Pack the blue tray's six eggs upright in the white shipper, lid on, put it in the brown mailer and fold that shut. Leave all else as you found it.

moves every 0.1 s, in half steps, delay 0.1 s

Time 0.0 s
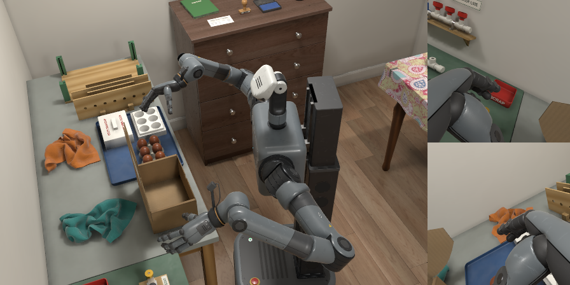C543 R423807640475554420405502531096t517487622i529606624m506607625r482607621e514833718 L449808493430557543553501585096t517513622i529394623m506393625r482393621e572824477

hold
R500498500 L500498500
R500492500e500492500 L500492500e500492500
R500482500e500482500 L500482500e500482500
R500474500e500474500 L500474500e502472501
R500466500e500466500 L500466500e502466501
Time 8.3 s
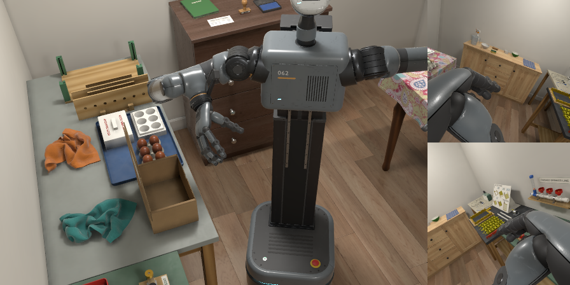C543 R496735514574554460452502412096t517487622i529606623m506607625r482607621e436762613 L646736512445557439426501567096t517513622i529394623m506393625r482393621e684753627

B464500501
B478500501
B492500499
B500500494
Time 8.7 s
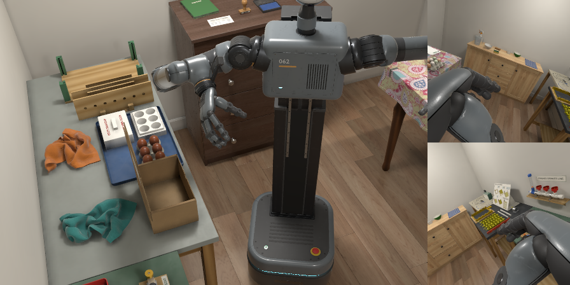C543 R499735528574554460452501412096t517487622i529606623m506607625r482607621e438762629 L649736527445557438426501567096t517513622i529394624m506393625r482393621e686753643

B502500486
B501500476
R498498506 B501500468
L496496507 B501500461
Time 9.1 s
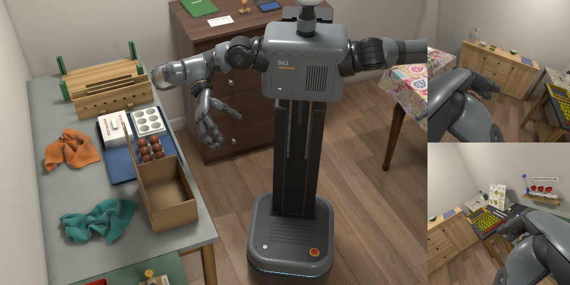C543 R493736528572554458448502414096t517487622i529606623m506607625r482607621e438762633 L643737520443557442429501570096t517513622i529394623m506393625r482393621e686753639

B501500455
B501499449
R498502496 B502499443
B503499438
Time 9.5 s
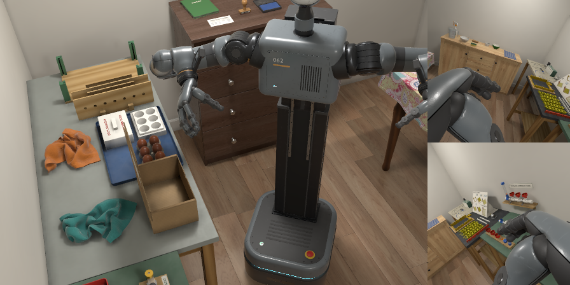C543 R477736540565554447436502423096t517487622i529606623m506607625r482607621e438763650 L624737511435557450440501580096t517513622i529394623m506393625r482393621e684753622

B503499433
B502499428
L497498500 B502499425
R500500503 B503499422
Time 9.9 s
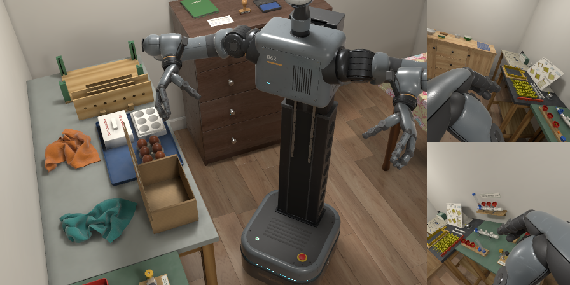C543 R457736560553554435422502438096t517487622i529606623m506607625r482607621e442763675 L595737500426557465458501591096t517513622i529394623m506393625r482393621e678753598

L500500500 B503499420
B503499418
B503499418
B503499418
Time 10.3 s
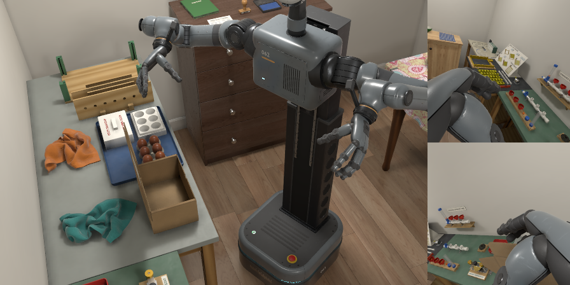C543 R440736588535554424409502459096t517487622i529606623m506607625r482607621e453763703 L558737496419557484482501598096t517513622i529394623m506393625r482393621e663753570

B502499420
B502499422
B502499425
B502499429
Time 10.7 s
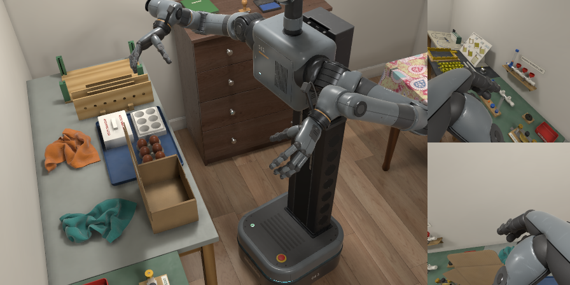C543 R430736619516554417402502482096t517487622i529606623m506607625r482607621e471763728 L522737501418557505506501600096t517513622i529394623m506393625r482393621e642753547

B502499433
B502499438
B502499444
B501499450
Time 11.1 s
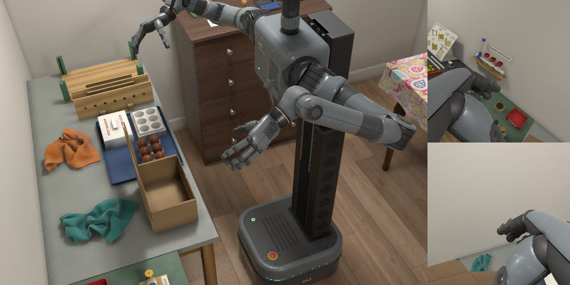C543 R428736646499554416400502503096t517487622i529606623m506607625r482607621e490763745 L494737512421557521526501597096t517513622i529394623m506393625r482393621e619753533

L503500500 B501499457
R501498498 L504500498 B501499463
B501499471
R500500497 B500499479
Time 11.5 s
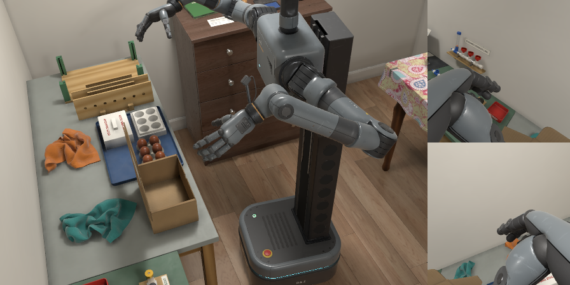C543 R429736663488554417401502515096t517487622i529606623m506607625r482607621e505763753 L478737521424557531538501592096t517513622i529394623m506393625r482393621e604753526

B500499487
R500500497 L503500497 B500499494
hold
hold
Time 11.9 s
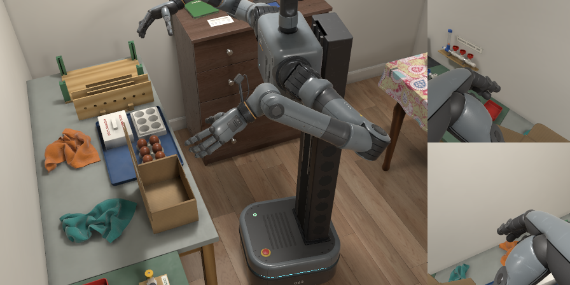C543 R430736667485554417402502519096t517487622i529606623m506607625r482607621e510763756 L474737524425557533541501591096t517513622i529394623m506393625r482393621e598753524

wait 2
B500500500
Rm500495500r500499500
Rm500471496r502482501
Rm500447478r504452490
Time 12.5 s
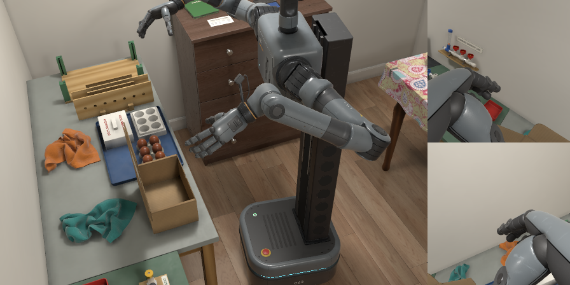C543 R430736667485554417402502519096t517487622i529606623m506606625r482607621e510762756 L474737524425557533541501591096t517513622i529394623m506393625r482393621e599753524

Ri500499500m500446461r505437462
Rm500466456r503455450
Rr501481461
Rm500499488r500497479
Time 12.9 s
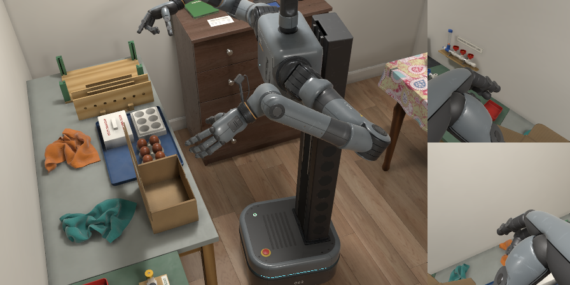C543 R430736667485554417402502519071t517487622i529605624m506546589r487543589e510762756 L474737524425557533541501591096t517513622i529394623m506393625r482393621e599753524

Rm500500496r500500492
Rr500500495
R500500497498500499500m500499499r500500498
R499498494494500498500
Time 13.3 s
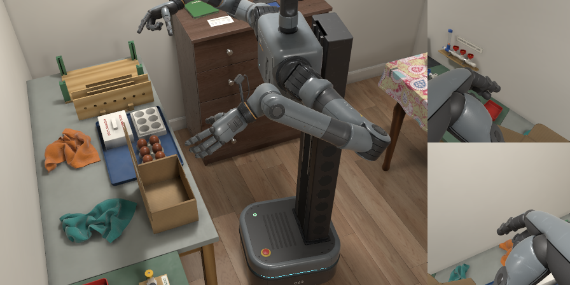C543 R430736667485554417402502519071t517487622i529605624m506544576r487541568e510762756 L474737524425557533541501591096t517513622i529394623m506393625r482393621e598753524

R499496489487500494500e498504499
R500494482478500489500e498504499
R501492474469500487500e498508496
R500490472463500482500e497512495
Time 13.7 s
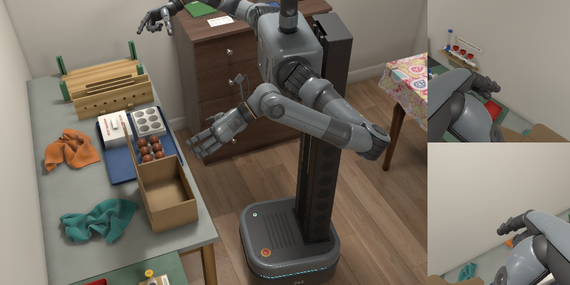C543 R430735664488546412402509518071t517487622i529605624m506544575r487540567e509763755 L474737524425557533541501591096t517513622i529394623m506393625r482393621e598753524

R500486469455500476500e495514493
R497482466448500472500e494514492
R495480465442502467500e492516491
R494480466435502459500e492516491
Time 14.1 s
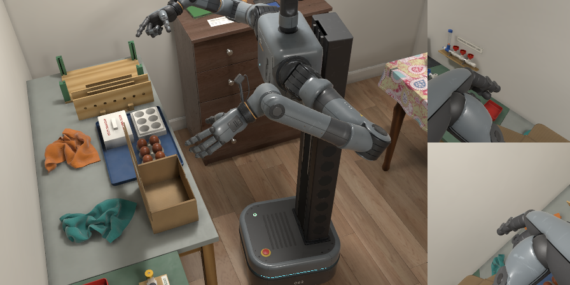C543 R430731657493516402406531512071t517487622i529605624m506544575r487540567e508766754 L474737524425557533541501591096t517513622i529394623m506393625r482393621e599753524

R490478468430500452500e492520491
R485478474426498446500e489522485
R479482482421498439500e490524484
R472490487416498432500e491526482
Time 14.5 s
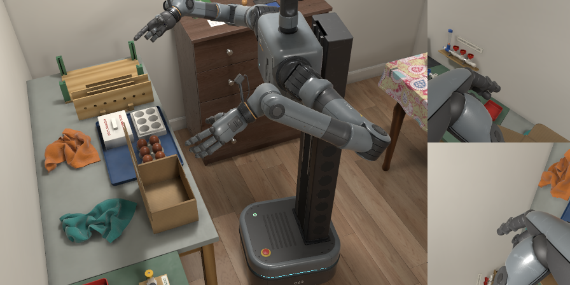C543 R427724650489467406424563487071t517487622i529605624m506544575r487540567e505769751 L474737524425557533541501591096t517513622i529394623m506393625r482393621e598753524

R466498490415498427500e490522484
R458510494413496420500e489522483
R454526496410496414500
R450542497408496413500
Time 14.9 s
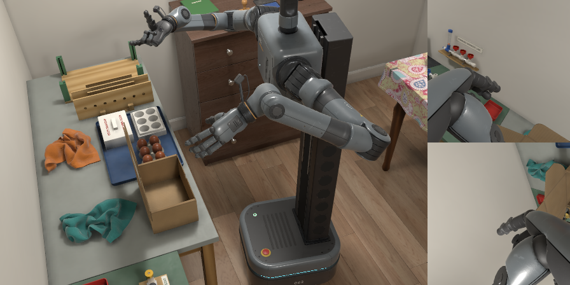C543 R418722649459430441465572440071t517487622i529605624m506544575r487540567e503775747 L474737524425557533541501591096t517513622i529394623m506393625r482393621e598753524

R449560496408496410500
R452578491408496407500
R458594488409498406500e488518480
R464610483409502406500e487512481
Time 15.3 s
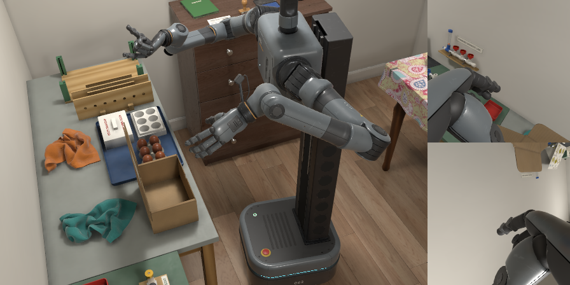C543 R406736649415450486503523403071t517487622i529605624m506544575r487540567e500781742 L474737524425557533541501591096t517513622i529394623m506393625r482393621e598753524

R475620477411506407500e487514478
R488628471414510410500e489518475
R497632472417516412500e490516478
R502616478420520418500e487508481
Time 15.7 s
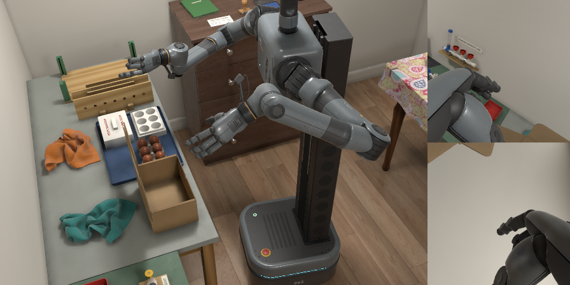C543 R399765645402517502490455411071t517487622i529605624m506544575r487540567e498785737 L474737524425557533541501591096t517513622i529394623m506393625r482393621e598753524

R500596487422522425500e485500487
R502588491427526431500e483498489
R506584492435532435500e483498489
R511582493439536439500e485496487
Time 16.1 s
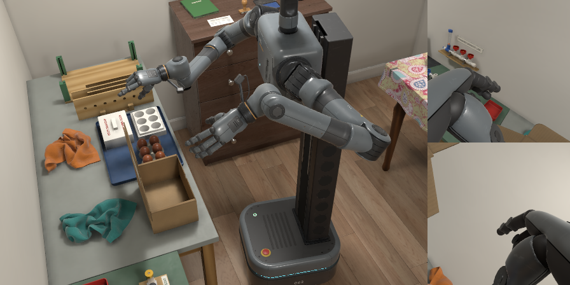C543 R401790641427568491443433452071t517487622i529605624m506544575r487540567e495786733 L474737524425557533541501591096t517513622i529394623m506393625r482393621e598753524

R515576494447536445500e486496488
R518574497454538449500e488498490
R520568501460540454500e488498490
R520564504464540459500e488498493
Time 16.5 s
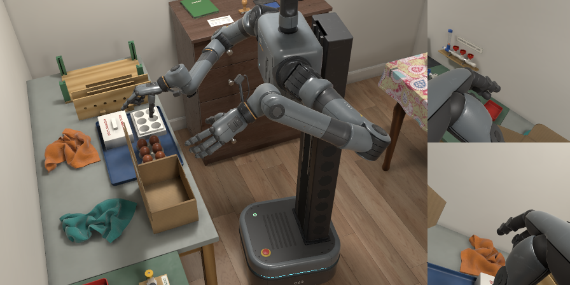C543 R405809639458587474410456498071t517487622i529605624m506544575r487540567e492786730 L474737524425557533541501591096t517513622i529394623m506393625r482393621e599753524

R522558505470538464500e488498493
R522550505477536468500e491498492
R520544507481532473500e491496492
R518538507487528478500e492498494
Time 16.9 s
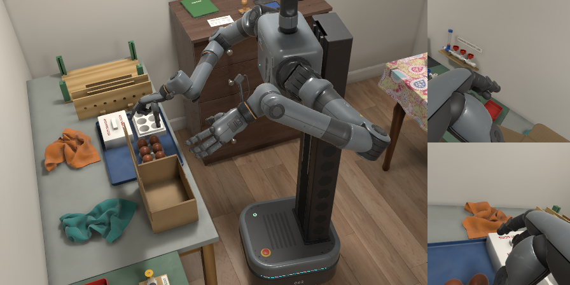C543 R410822640474589463407486533071t517487622i529605624m506544575r487540567e490785729 L474737524425557533541501591096t517513622i529394623m506393625r482393621e598753524

R516532508490524481500e494500495
R513526506492520485500e495498496
R510520506495516491500e495498496
R507512504497510495500e497500497
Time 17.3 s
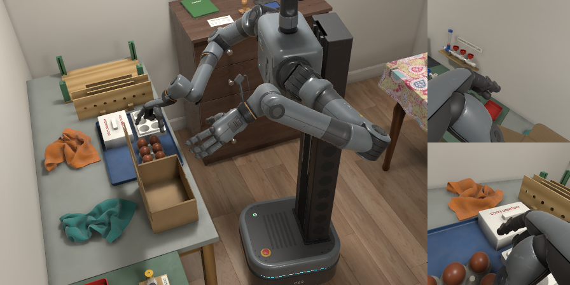C543 R414829641479589460414503551071t517487622i529605624m506544575r487540567e489785728 L474737524425557533541501591096t517513622i529394623m506393625r482393621e598753524

R503504503500504497500e498500499
Re498498499
R500500500500500500500
hold
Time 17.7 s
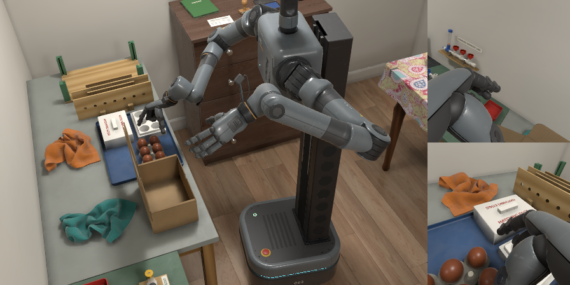C543 R415831642480589460417506555071t517487622i529605624m506544575r487540567e488785727 L474737524425557533541501591096t517513622i529394623m506393625r482393621e598753524

hold
R500512500t500504501i499491501
R501526498t500510502i499485502
R501534498t500511501i499484501
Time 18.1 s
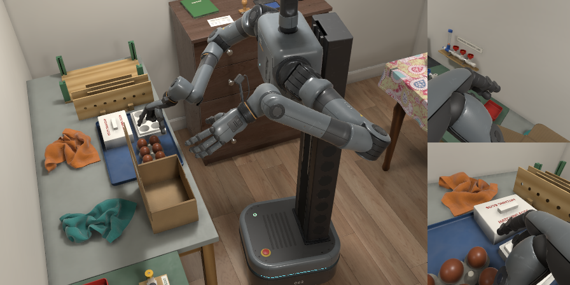C543 R415832642480589459417506555069t517488622i529603624m506544575r487540567e489785727 L474737524425557533541501591096t517513622i529394623m506393625r482393621e599753524

R503538500t500512500i499487500
R502540501t500512500i499490500
R500538500t500513500i500495500
R501534498498500499500t500507500i500497500e502506494
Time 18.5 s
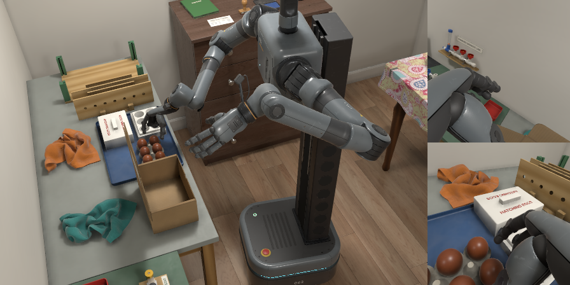C543 R416840641480589460417506555045t517502623i527584625m506544575r487540567e490788726 L474737524425557533541501591096t517513622i529394623m506393625r482393621e599753524

R503528500t500505500e500504497
R502516501i500496500m500500499
Rt500508500i499490499m500500497r500500498
R500500500t500499500i500499500m500500499r500499500
